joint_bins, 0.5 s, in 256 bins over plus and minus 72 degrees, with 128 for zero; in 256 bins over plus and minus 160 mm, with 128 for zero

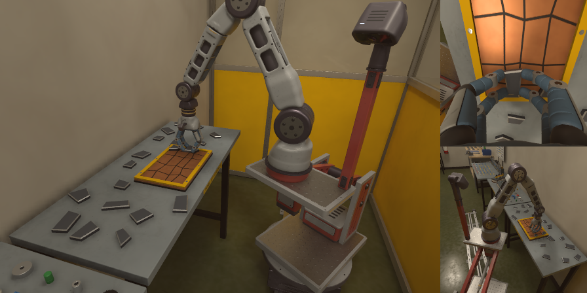R joints 63 23 128 0 29 -8, 491 -378 56, 0 0 -100, 57 -82 1, 26, tips 18 -21 146, 18 20 145, -18 17 145, -18 -18 145. Torso joints 361. Base. Camera 1051 476 546, -59 -68 -43, -76 65 2

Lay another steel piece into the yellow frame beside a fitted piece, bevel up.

128 131 129 128 125 127 22 128 128 128 128 128 128 128 128 128 128 128 128 128 128 128 128
